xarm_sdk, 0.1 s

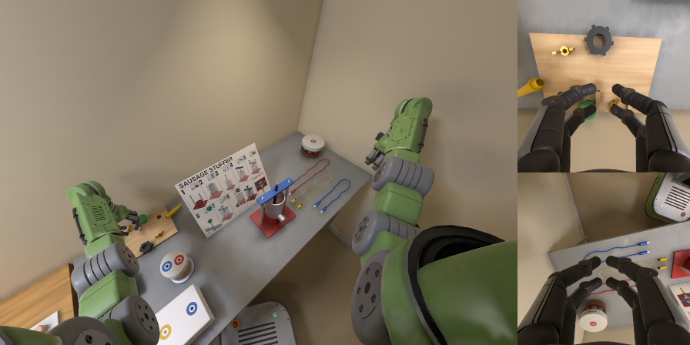R 540 -612 280, 0 0 -100, -32 95 0, 6, tips 18 -11 146, 18 11 147, -18 11 146, -18 -11 146. L 532 481 96, -1 -1 -100, -49 87 0, 22, tips 18 19 146, 18 -19 146, -18 -19 147, -18 19 147. Base. Camera 112 -15 822, 65 -12 -75, -18 -98 0
right.set_servo_cartesian([540.3, -611.8, 279.5, 179.8, 0.3, -161.3])
right.set_gripper_position(42)
right.move_thumb(18.2, -11.2, 146.4)
right.move_index(18.4, 11.1, 146.8)
right.move_middle(-18.4, 10.6, 146.3)
right.move_ring(-18.4, -10.6, 146.3)
left.set_servo_cartesian([531.7, 481.2, 96.3, -180.0, -0.7, -150.9])
left.set_gripper_position(148)
left.move_thumb(18.4, 19.1, 146.2)
left.move_index(18.4, -18.8, 146.2)
left.move_middle(-18.4, -19.2, 146.9)
left.move_ring(-18.4, 19.0, 146.6)
base.move(0.0, 0.0, 0.0)

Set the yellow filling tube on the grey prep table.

right.set_servo_cartesian([540.2, -611.8, 279.6, 179.8, 0.3, -161.3])
right.set_gripper_position(43)
right.move_thumb(18.2, -11.3, 146.0)
right.move_index(18.4, 11.1, 146.5)
right.move_middle(-18.4, 11.2, 146.5)
right.move_ring(-18.4, -10.9, 146.4)
left.set_servo_cartesian([531.7, 480.0, 96.8, -180.0, -0.7, -150.9])
left.set_gripper_position(180)
left.move_thumb(18.4, 22.1, 147.2)
left.move_index(18.4, -22.8, 147.2)
left.move_middle(-18.4, -22.2, 146.9)
left.move_ring(-18.4, 22.0, 146.7)
